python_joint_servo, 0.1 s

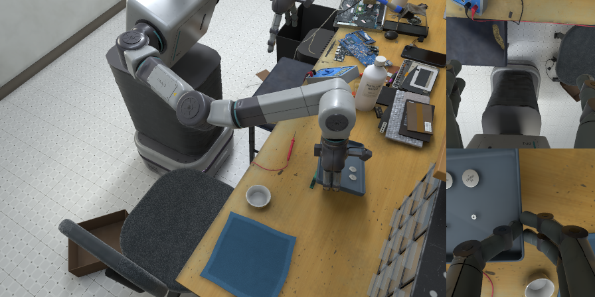R joints 105 22 -51 52 50 -103 93, 873 -348 854, 18 -9 -98, 25 -96 14, 0, tips 0 -6 144, 12 7 146, -12 8 146. L joints 147 16 -84 94 123 -101 173, 565 -26 1022, 0 0 -100, 0 -100 0, 126, tips 0 75 145, 12 -74 147, -12 -74 147. Torso joints 61. Camera 902 -843 1609, -36 48 -80, 85 52 -8
right.servo_j([1.836, 0.389, -0.883, 0.909, 0.880, -1.806, 1.623])
right.gripper.move(0.000)
right.move_thumb(0.000, -0.006, 0.144)
right.move_index(0.012, 0.007, 0.146)
right.move_middle(-0.012, 0.008, 0.146)
left.servo_j([2.561, 0.281, -1.466, 1.644, 2.144, -1.771, 3.022])
left.gripper.move(0.126)
left.move_thumb(0.000, 0.075, 0.145)
left.move_index(0.012, -0.074, 0.147)
left.move_middle(-0.012, -0.074, 0.147)
torso.move(0.061)

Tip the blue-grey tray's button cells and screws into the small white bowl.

right.servo_j([1.890, 0.386, -0.933, 0.869, 0.874, -1.847, 1.456])
right.move_thumb(0.000, 0.029, 0.116)
right.move_index(0.012, -0.024, 0.126)
right.move_middle(-0.012, -0.024, 0.126)
